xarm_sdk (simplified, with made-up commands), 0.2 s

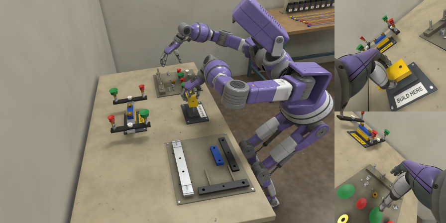R 549 -420 151, 0 0 -100, 98 18 0, 96, tips 15 -12 123, 21 106 124, 4 106 125, -13 107 122. L 498 -63 104, 0 0 -100, -100 2 0, 42, tips 15 -19 124, 23 -76 125, 6 -76 125, -10 -43 56. Base. Camera 706 982 825, -5 -80 -60, -99 13 -9
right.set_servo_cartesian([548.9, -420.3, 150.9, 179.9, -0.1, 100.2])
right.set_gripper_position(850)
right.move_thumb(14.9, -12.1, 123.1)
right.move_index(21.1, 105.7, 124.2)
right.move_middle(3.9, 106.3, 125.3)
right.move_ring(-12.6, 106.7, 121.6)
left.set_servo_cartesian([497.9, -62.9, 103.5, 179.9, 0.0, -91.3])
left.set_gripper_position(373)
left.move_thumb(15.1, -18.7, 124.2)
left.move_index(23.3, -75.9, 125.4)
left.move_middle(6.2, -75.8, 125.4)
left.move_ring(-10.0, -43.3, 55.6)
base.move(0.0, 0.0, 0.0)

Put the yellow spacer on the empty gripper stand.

right.set_servo_cartesian([548.7, -420.3, 151.0, 179.9, -0.1, 100.2])
left.set_servo_cartesian([497.2, -63.0, 99.5, 179.9, 0.0, -91.3])
left.set_gripper_position(240)
left.move_thumb(17.2, -47.7, 116.3)
left.move_index(22.7, -61.0, 122.5)
left.move_middle(5.4, -61.1, 121.4)
left.move_ring(-10.0, -43.4, 55.6)
base.move(-0.1, -0.1, 0.0)
